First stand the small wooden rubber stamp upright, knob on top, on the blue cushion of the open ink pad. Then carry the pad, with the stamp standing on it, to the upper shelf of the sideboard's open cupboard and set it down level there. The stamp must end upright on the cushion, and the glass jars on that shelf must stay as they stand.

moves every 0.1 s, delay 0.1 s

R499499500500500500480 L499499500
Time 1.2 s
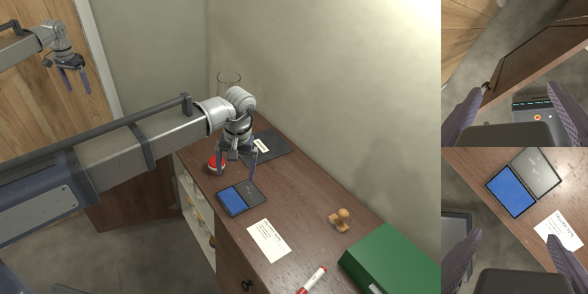C543 R510646378500600500596500474080e489583363 L356646492500600500596500474080e349583468

R504499498502502499500 L498499493
R512499496504505499500 L495499484
R522498493508508498500 L492499471
R530497491510511496500 L490499461
R534496489512512495500 L488499455
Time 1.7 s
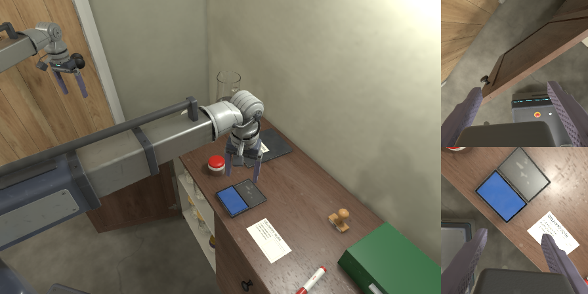C543 R516646376503600508594500466061e492583359 L354646484500600500596500474080e348583462

R536494489512513494500 L487499453
R536493489512513494500 L487499454
R537491489511513493500 L488499454
R537490489511513493500 L488499454
R537489489511513492500 L488499455
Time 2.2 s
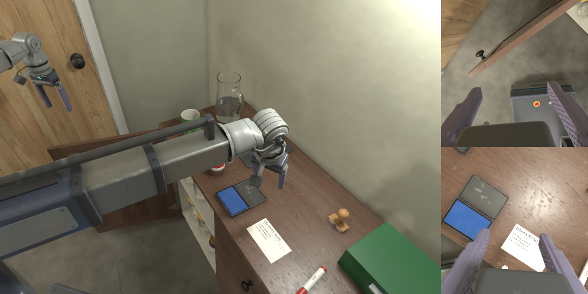C543 R535643370517595525584500446060e501583345 L348646460500600500596500474080e341583438

R537488488511513492500 L487499454
R537486488510513491500 L487499454
R537485487510513490500 L487499454
R537484487509513490500 L487499455
R537483487509513490500 L487499455
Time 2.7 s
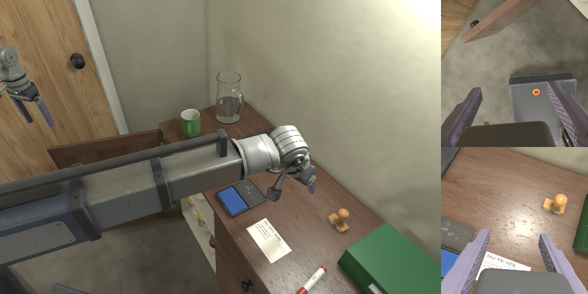C543 R556636363540584536567500426060e507583332 L340646435500600500596500474080e334583410

R538482487508513490500 L488499455
R535482488507512490500 L489499458
R530483490506511491500 L490499463
R523486492505509492500 L491499471
R517489494503507494500 L493500479
